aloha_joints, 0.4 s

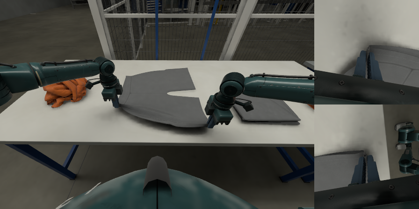R joints 94 54 -107 112 87 -75 -32, 421 -229 860, 1 1 -100, -100 1 -1, 6. L joints 91 34 -105 76 95 -76 -49, 547 206 854, -1 0 -100, 100 -1 -1, 6. Torso joints 360. Base. Head 0 45. Camera 111 0 1290, 71 0 -71, 0 -100 0
[1.587, 0.588, -1.838, 1.332, 1.650, -1.332, -0.848, 0.05, 1.639, 0.938, -1.873, 1.951, 1.515, -1.311, -0.551, 0.05, 0.360, 0.000, 0.000, 0.000, 0.001, 0.784]

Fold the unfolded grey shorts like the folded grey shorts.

[1.618, 0.657, -1.833, 1.478, 1.634, -1.351, -0.772, 0.03, 1.686, 0.975, -1.847, 2.029, 1.544, -1.373, -0.518, 0.00, 0.360, 0.000, 0.000, 0.000, 0.001, 0.785]
